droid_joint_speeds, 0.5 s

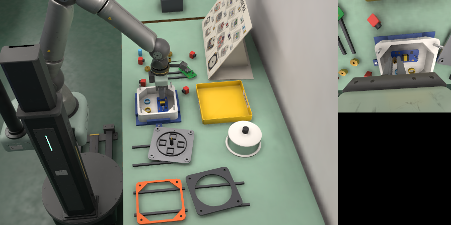R joints 76 17 -22 117 9 47 -14, 1 -427 845, 0 0 -100, -100 -1 0, 11. Torso joints 383. Base. Camera -1079 -398 1912, 67 -3 -74, -8 -100 -3

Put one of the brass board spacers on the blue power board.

[0.01, 0.04, 0.01, 0.02, 0.02, -0.06, -0.02, 1.00, 0.000, 0.000, 0.000, 0.000]
